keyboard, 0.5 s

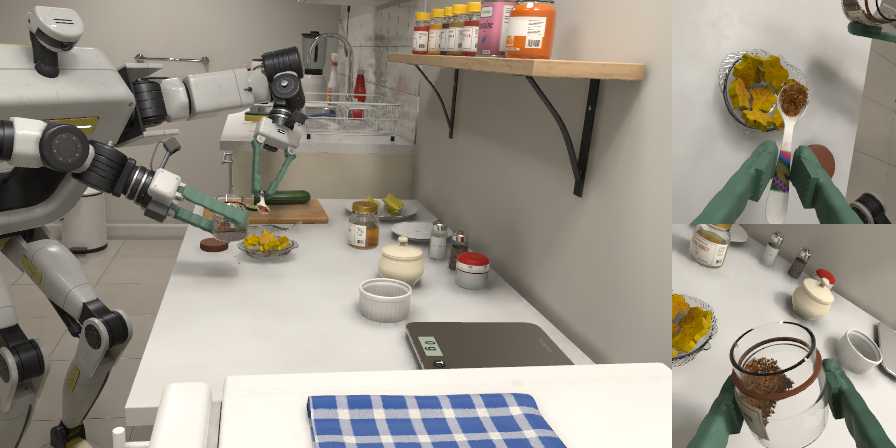R -177 315 1082, 88 43 18, 42 -58 -70, 61. L -149 303 1326, -16 81 -56, -90 -35 -25, 12. Camera 1188, 1 27 96, 100 -4 0

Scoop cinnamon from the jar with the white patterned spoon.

R> d5 r1 w27 i20 q2 j4 x9 L> d14 r11 s15 i3 q10 j16 x1
